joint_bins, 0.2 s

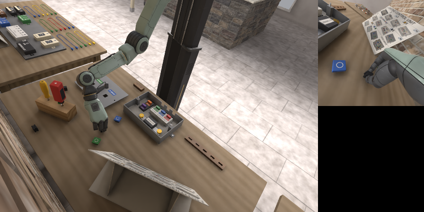R joints -16 24 56 42 -71 -86, 564 290 28, 1 8 -100, -1 100 8, 2, tips 19 41 148, 22 71 150, 8 53 80, -13 49 72. Torso joints 831. Base. Camera 728 876 835, -47 -53 -71, -84 51 17

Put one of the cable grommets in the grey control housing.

128 126 138 126 122 133 0 128 128 128 128 128 128 128 128 127 128 128 127 128 128 128 128
